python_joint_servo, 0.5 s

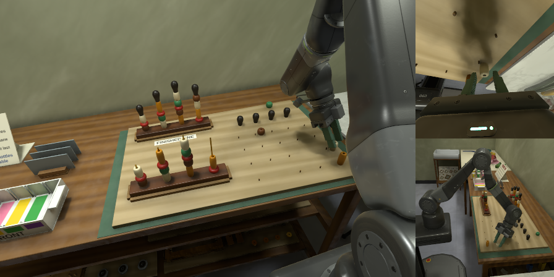R joints 16 55 86 -22 64 -29, 455 -257 53, -45 -22 -87, 45 -89 0, 37. Torso joints 472. Base. Camera 16 243 533, 77 -16 -61, -27 -96 -9
arm.servo_j([0.284, 0.952, 1.496, -0.386, 1.122, -0.504])
arm.gripper.move(0.037)
torso.move(0.472)
base.move(0.000, 0.000, 0.000)

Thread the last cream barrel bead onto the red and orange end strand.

arm.servo_j([0.284, 0.988, 1.495, -0.392, 1.091, -0.490])
arm.gripper.move(0.019)
